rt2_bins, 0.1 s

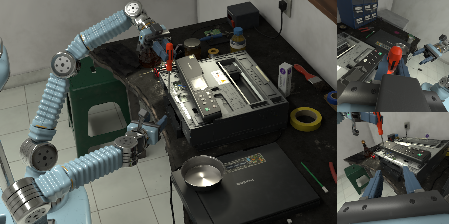R 487 -5 205, 53 82 -22, 84 -54 0, 48. L 578 201 306, 34 -88 -34, -90 -40 13, 24. Camera 338 -1365 1298, 11 78 -62, 98 -19 -7

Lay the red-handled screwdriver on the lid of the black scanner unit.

0 124 126 135 129 128 130 124 122 120 125 119 140 137 254
